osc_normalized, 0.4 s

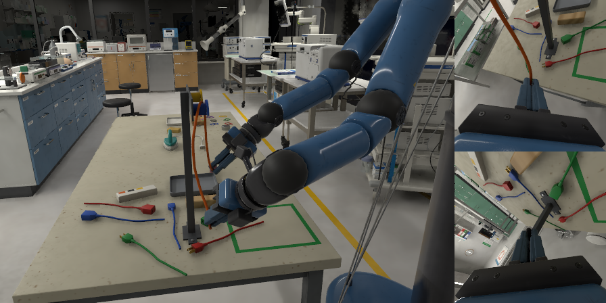R 590 327 167, 60 54 -59, -77 19 -61, 9. L 508 588 165, 69 -30 -66, -69 -54 -48, 5. Base. Camera 288 1199 539, 27 -90 -33, -96 -29 -1

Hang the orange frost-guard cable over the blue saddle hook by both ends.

[0.000, 0.000, 0.000, 0.000, 0.000, 0.000, 1.00, -0.006, -0.002, 0.005, 0.000, 0.000, 0.000, 0.99, 0.000, 0.000, 0.000]
